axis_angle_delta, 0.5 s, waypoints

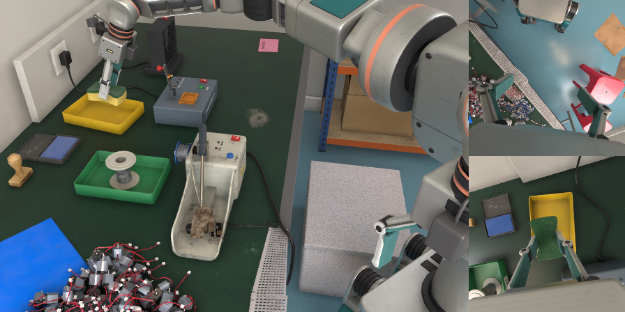R 502 -922 115, 25 -26 -93, -73 -68 0, 43. L 479 92 274, 0 0 -100, 0 100 0, 144. Camera 843 213 723, -45 -66 -60, -82 57 0

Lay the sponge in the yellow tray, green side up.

right position: -0.4 -2.1 -3.3; rotation: -0.10 -0.08 -0.99 8.2; gripper: 4.2
left position: 0.0 0.0 0.0; rotation: -0.21 0.97 -0.08 0.1
